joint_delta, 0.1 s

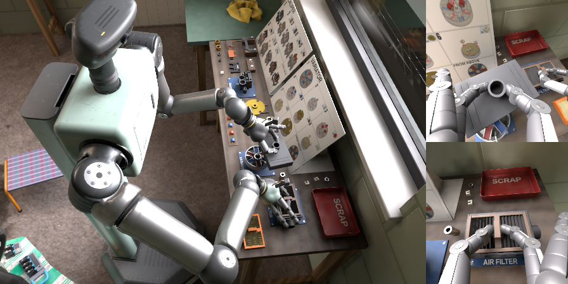R joints 66 24 -102 99 -26 -60 -152, 593 11 81, 71 16 -69, 22 -98 -1, 7, tips 0 -13 145, 23 102 130, 0 12 146, -23 102 130. L joints -2 13 -2 127 -48 -73 142, 539 181 163, 69 -10 -72, -14 -99 0, 22, tips 0 20 144, 23 -87 141, 0 -19 146, -23 -87 141. Torso joints 791. Base. Camera 386 -576 1231, -7 57 -82, 99 11 0

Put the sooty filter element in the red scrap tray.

R500506546513438497519493t500510496i500494505m500481491r500494505 L500499501501499500500486t500463478i500498499m500551462r500498499
